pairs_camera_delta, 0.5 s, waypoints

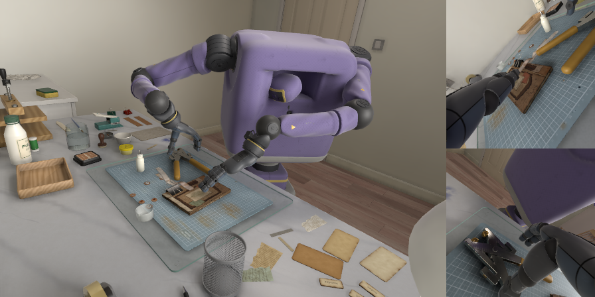R -136 2 931, -8 91 40, 84 -15 52, 83, tips 17 -11 104, 26 92 107, 7 92 107. L 20 110 786, -7 92 39, 87 -14 48, 26, tips 51 -88 63, 26 -130 85, 7 -130 85. Camera 433, 7 -92 -39

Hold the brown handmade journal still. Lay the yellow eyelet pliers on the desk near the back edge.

R: position x=-1 y=+10 z=+2 | L: position x=+2 y=+3 z=+3 grip=+1 thumb thumb_x=+0 thumb_y=+0 thumb_z=+0 index index_x=+0 index_y=+1 index_z=+0 middle middle_x=+0 middle_y=+1 middle_z=+0
